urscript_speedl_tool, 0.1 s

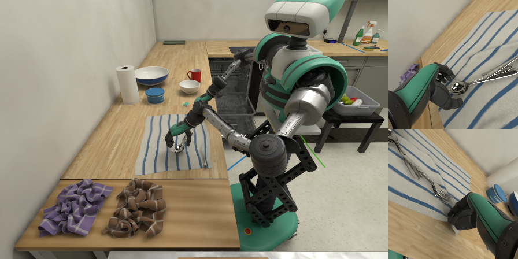R 33 620 1034, 0 100 0, -100 0 -3, 0, tips 15 40 124, 21 52 126, 4 48 126, -12 47 122, -28 49 109. L -71 593 743, 0 100 0, 98 0 -18, 59, tips 15 -10 124, 21 -83 125, 4 -84 125, -13 -84 121, -28 -86 109. Base. Camera 1557, -1 57 82, 100 1 0

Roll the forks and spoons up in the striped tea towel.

speedl(in_tool([0.000, 0.000, 0.000, 0.00, 0.00, 0.00]), a=5) # right
rq_move(255) # right
set_thumb([0.000, 0.000, 0.000]) # right
set_index([0.000, 0.000, 0.000]) # right
set_middle([0.000, 0.000, 0.000]) # right
set_ring([0.000, 0.000, 0.000]) # right
set_little([0.000, 0.000, 0.000]) # right
speedl(in_tool([0.002, -0.006, 0.025, 0.03, 0.02, 0.04]), a=5) # left
rq_move(100) # left
set_thumb([0.000, 0.000, 0.000]) # left
set_index([0.000, 0.000, 0.000]) # left
set_middle([0.000, 0.000, 0.000]) # left
set_ring([0.000, 0.000, 0.000]) # left
set_little([0.000, 0.000, 0.000]) # left
set_base([0.000, 0.000, 0.00])
